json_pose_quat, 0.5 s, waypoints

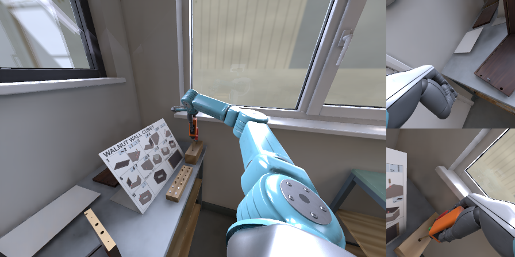R 484 -703 1017, 0 -8 -100, 36 -93 8, 37, tips 12 16 128, 22 68 129, 2 68 132. L 470 230 938, 0 0 -100, -97 26 0, 0, tips 21 -44 80, 18 -46 124, 6 -43 74. Base. Head -62 24. Camera 142 -81 1323, 43 -80 -41, -88 -48 0
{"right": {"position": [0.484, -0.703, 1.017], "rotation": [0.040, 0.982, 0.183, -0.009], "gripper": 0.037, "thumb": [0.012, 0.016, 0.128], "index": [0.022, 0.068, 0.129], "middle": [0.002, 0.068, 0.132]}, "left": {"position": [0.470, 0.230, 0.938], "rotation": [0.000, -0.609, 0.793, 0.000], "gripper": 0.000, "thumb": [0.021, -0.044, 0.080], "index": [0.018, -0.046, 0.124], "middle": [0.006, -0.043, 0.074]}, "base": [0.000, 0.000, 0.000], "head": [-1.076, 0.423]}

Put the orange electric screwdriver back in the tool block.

{"right": {"position": [0.484, -0.703, 0.973], "rotation": [0.041, 0.983, 0.179, -0.011], "gripper": 0.022, "thumb": [0.014, 0.035, 0.126], "index": [0.021, 0.059, 0.127], "middle": [0.004, 0.056, 0.127]}, "left": {"thumb": [0.022, -0.044, 0.081], "index": [0.017, -0.048, 0.125], "middle": [0.006, -0.043, 0.075]}, "head": [-1.074, 0.423]}
